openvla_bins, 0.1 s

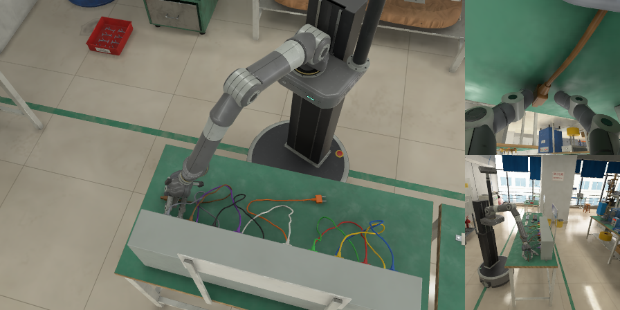R -277 183 1827, -50 50 71, 15 85 -50, 29, tips 0 -25 176, 30 125 157, 0 27 179, -30 125 157. Base. Camera 2471, -5 -49 -87

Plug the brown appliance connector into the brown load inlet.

128 128 128 128 128 128 42 128 128 128 128 128 128 128 128 128 128 128 128 128 128 128
